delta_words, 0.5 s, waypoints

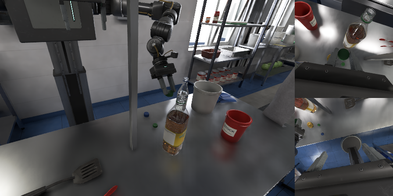R -212 60 569, 0 100 0, -88 0 -48, 110. L 114 307 570, 33 77 -55, -85 0 -52, 35. Camera 533, 2 52 85, 100 -5 0

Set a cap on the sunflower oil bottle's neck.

R right 0 L right 4 up 81 near 77 cw 11 close 35
